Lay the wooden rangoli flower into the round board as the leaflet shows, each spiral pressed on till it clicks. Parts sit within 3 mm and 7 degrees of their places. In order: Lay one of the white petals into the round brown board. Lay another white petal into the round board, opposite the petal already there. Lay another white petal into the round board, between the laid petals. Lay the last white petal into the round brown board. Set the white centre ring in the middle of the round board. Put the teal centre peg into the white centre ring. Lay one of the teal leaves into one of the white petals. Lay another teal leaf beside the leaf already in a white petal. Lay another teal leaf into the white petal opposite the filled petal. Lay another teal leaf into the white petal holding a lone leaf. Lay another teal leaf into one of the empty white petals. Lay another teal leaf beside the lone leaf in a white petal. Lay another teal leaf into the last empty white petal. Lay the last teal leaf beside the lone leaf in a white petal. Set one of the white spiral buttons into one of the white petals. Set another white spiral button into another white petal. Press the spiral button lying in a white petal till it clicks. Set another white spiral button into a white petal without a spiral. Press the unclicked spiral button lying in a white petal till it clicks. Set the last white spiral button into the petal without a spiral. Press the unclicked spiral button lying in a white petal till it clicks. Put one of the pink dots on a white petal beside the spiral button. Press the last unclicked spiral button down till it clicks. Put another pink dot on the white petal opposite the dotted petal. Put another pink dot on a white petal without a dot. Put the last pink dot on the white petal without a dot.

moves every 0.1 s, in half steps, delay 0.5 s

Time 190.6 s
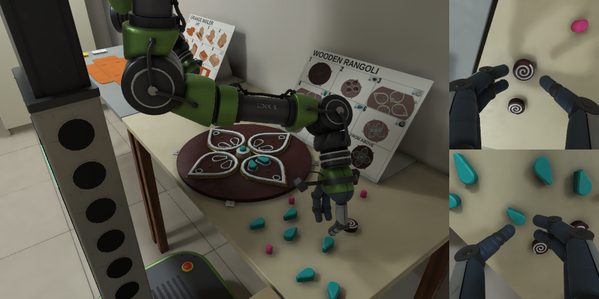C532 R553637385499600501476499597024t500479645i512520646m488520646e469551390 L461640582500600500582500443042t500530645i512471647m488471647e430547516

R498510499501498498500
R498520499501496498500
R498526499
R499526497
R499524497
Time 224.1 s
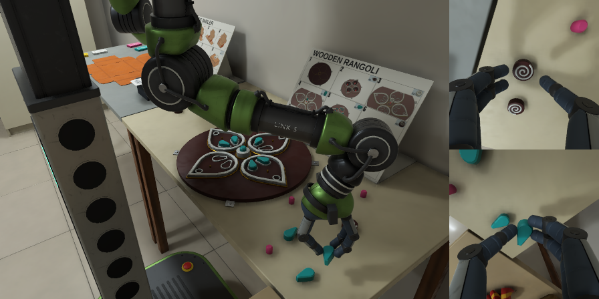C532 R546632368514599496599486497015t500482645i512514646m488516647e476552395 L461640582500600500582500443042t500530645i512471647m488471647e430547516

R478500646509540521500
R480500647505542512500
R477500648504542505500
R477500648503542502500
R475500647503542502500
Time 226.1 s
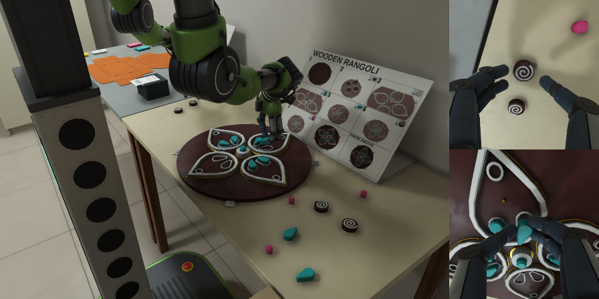C532 R530636481500600499545499411015t500482645i512514646m488515647e490553399 L461640582500600500582500443042t500530645i512471647m488471647e430547516

R501522498496492507500
R501518498
R499514497
R499510497
R499506497
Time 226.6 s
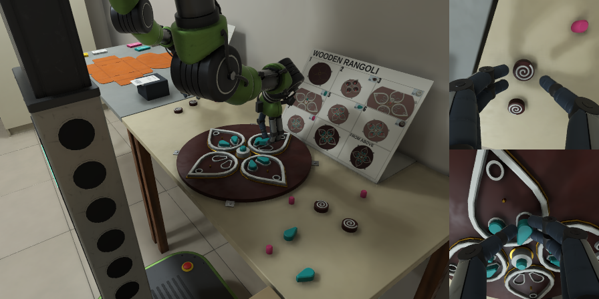C532 R530637481499600499546500411015t500482645i512514646m488515647e491552400 L461640582500600500582500443042t500530645i512471647m488471647e430547516

hold
hold
hold
Rt500502499i500499500m500498499
Rt500501500i500500501m500500501
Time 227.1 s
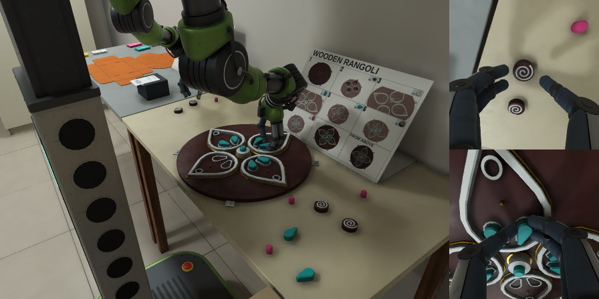C532 R530642481495600497550500413015t500482645i512514646m488515647e494552404 L461640582500600500582500443042t500530645i512471647m488471647e430547516

Rt500498500i500502500m500502500
Rt500497500i500503500m500503500
Rt500497500i500504500m500504500
hold
Rt500499500i500504501m500504501
Rt500501500i500504501m500502500
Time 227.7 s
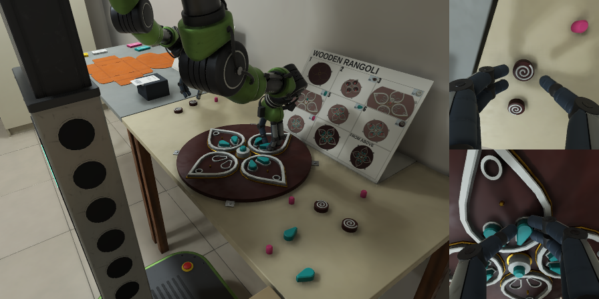C532 R530642481495600497550500413015t500482645i512513646m488515647e494552404 L461640582500600500582500443042t500530645i512471647m488471647e430547516

R497490496t500501500i500505501
R497472496
R500454475500502500500m500502500
R507446438501504498500m500501500
R511456394501506498500t500499500
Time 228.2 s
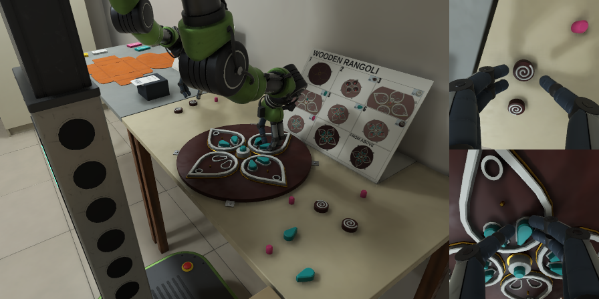C532 R530642482496600497550500413021t500479646i512515645m488518647e494552404 L461640582500600500582500443042t500530645i512471647m488471647e430547516

R517474367501508498500
R519490355501508498500
R520498350501510498500
R519500348499510497500m500499500
R516500349499510497500
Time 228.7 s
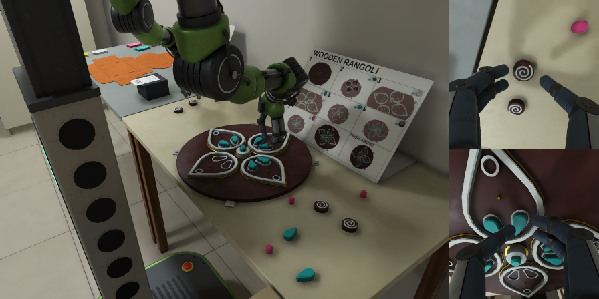C532 R530637479496600497549500413023t500480646i512519646m488520647e491553399 L461640582500600500582500443042t500530645i512471647m488471647e430547516

R514500348499510497500
R512500348499510497500
R507500348499510497500
R504502349499508497500
R496504351499508497500
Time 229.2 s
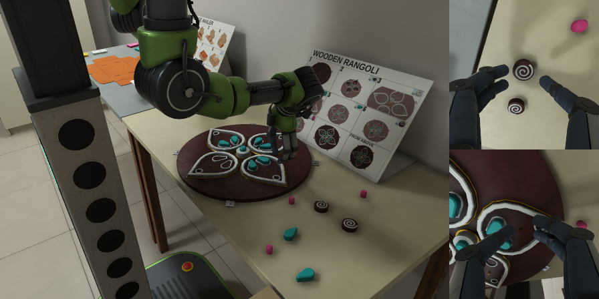C532 R535632447497600499543501410024t500479646i512520646m488520647e475552385 L461640582500600500582500443042t500530645i512471647m488471647e430547516

R484512356497508498500
R472522381497506498500
R467536420498504499500
R472536457
R481524480497502501500
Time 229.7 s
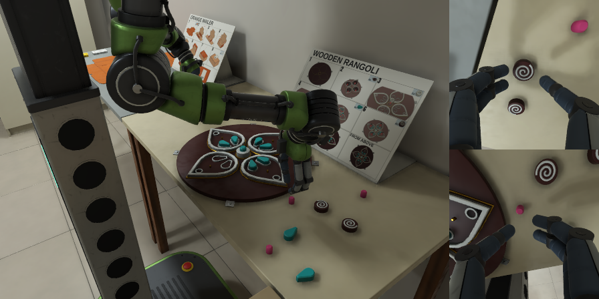C532 R537632414499600501536502407024t500479646i512520646m488520647e463550391 L461640582500600500582500443042t500530645i512471647m488471647e430547516

R493510492
hold
hold
hold
hold
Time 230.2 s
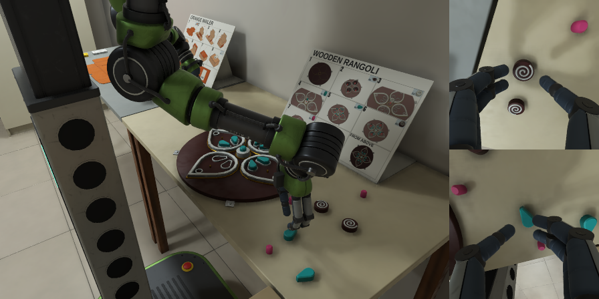C532 R533638391500600502532501405024t500479646i512520646m488520647e463550400 L461640582500600500582500443042t500530645i512471647m488471647e430547516

hold
R500500496
hold
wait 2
R499510497500496500500t500498500i500502501m500502500
R499520497500492500500
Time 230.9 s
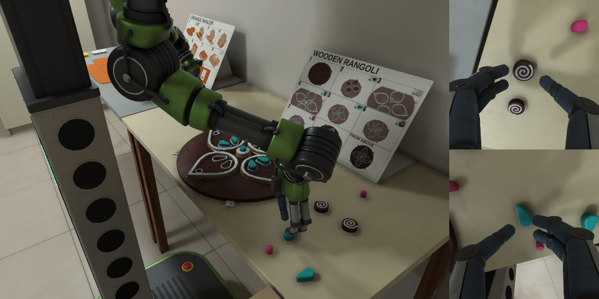C532 R532639390500600500531500405024t500479646i512520646m488520647e463550401 L461640582500600500582500443042t500530645i512471647m488471647e430547516

R499526497500490500500
R498526499500492500500i500501500
R498524499
R499522497
R499516497
R501510498
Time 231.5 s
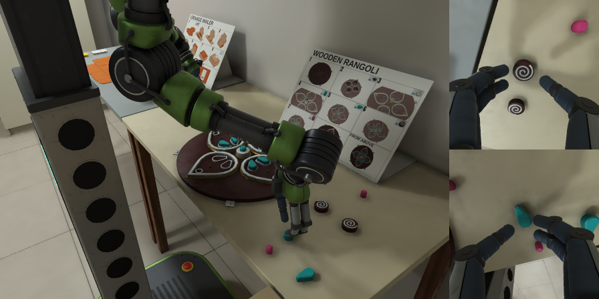C532 R532640390500600500533500406026t500477646i512521647m488521647e464550400 L461640582500600500582500443042t500530645i512471647m488471647e430547516

hold
hold
hold
Rt500504500i500495500m500496500
Rt500505500m500495500
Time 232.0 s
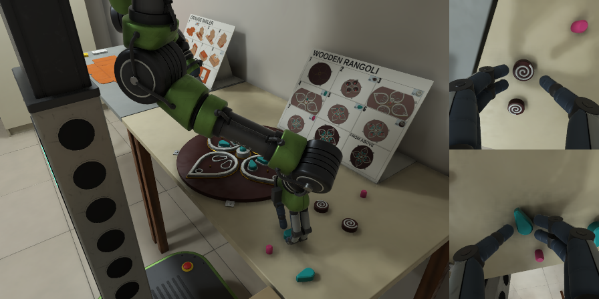C532 R532645390499600500537500407028t500477646i512522647m488521647e466551399 L461640582500600500582500443042t500530645i512471647m488471647e430547516

Rt500505500i500495500m500495500
Rt500505500i500494500m500495500
Rt500505500i500495500m500495500
Rt500501500i500494500m500499500
Rt500503499i500498499m500498499
Rt500505498i500497498m500496498
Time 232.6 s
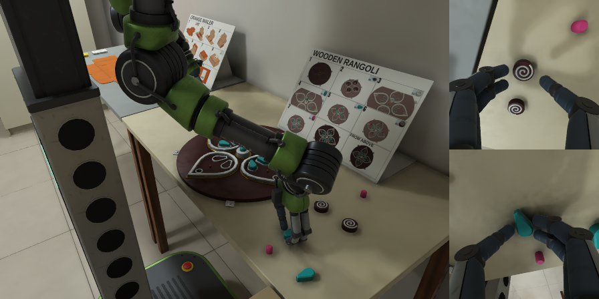C532 R532646390500600500537500407022t500479646i512519647m488519647e467551399 L461640582500600500582500443042t500530645i512471647m488471647e430547516

R498498499
R498480499t500506498i500496499m500495499
R502456501i500496499
R523432515501496498500
R543420538500492500500
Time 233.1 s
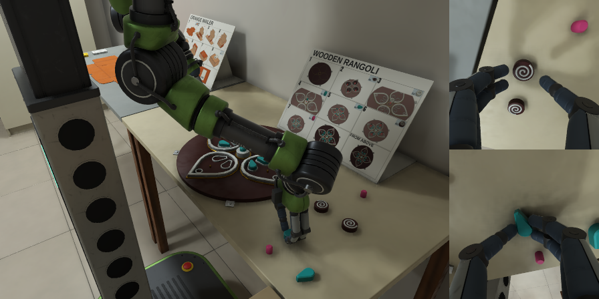C532 R532646390500600500537500407016t500482646i512514647m488516647e467551399 L461640582500600500582500443042t500530645i512471647m488471647e430547516

R544434577500486500500
R531460612502484501500
R499484632503484499500
R472494640503486499500
R445500639503486499500
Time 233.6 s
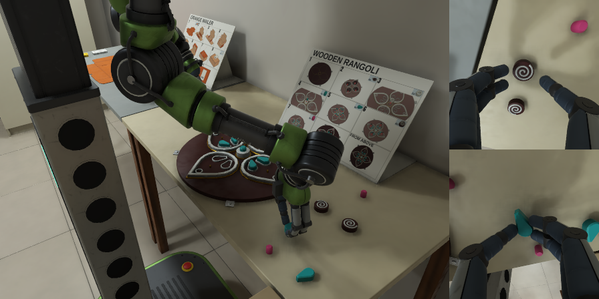C532 R533640391500600500537500407015t500483646i512515647m488516647e464550399 L461640582500600500582500443042t500530645i512471647m488471647e430547516

R434500638503486499500
R420500630503486499500
R411500622504486500500
R397500610503486502500
R388502598503486502500
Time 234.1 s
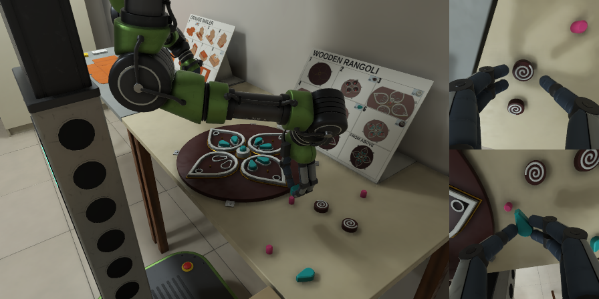C532 R538631415500600499547499412015t500483646i512515647m488516647e464550390 L461640582500600500582500443042t500530645i512471647m488471647e430547516

R376506582503486502500
R376512566503486502500
R399526545503488502500
R431536525503492502500
R465530510
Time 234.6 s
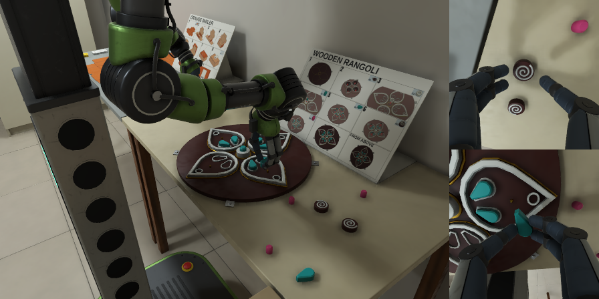C532 R520631444500600499557499418015t500483646i512515647m488516647e467550376 L461640582500600500582500443042t500530645i512471647m488471647e430547516

R485516503
hold
hold
hold
R499508497497496501500
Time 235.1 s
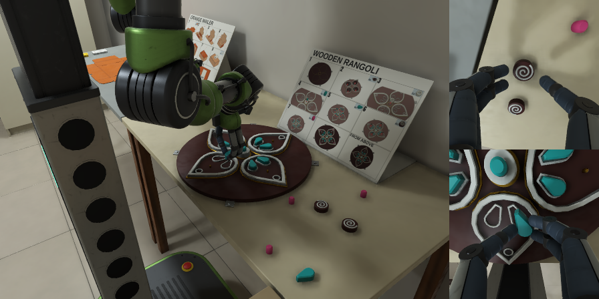C532 R498634457500600499564499423015t500483646i512515647m488516647e476550370 L461640582500600500582500443042t500530645i512471647m488471647e430547516

R501516498496494500500
R502522501496494500500
R501524498496496500500
R499520497497498501500
R499514497
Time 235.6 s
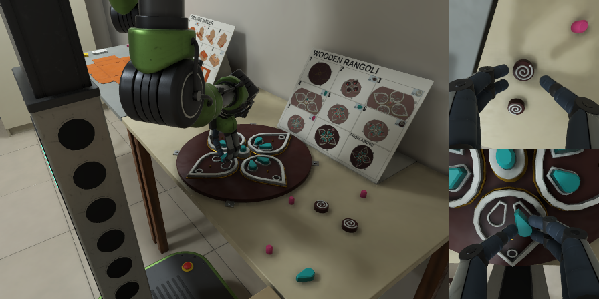C532 R495637458500600500565500424015t500483646i512515647m488516647e476550370 L461640582500600500582500443042t500530645i512471647m488471647e430547516

R499510497
R499506497
R499504497
hold
hold
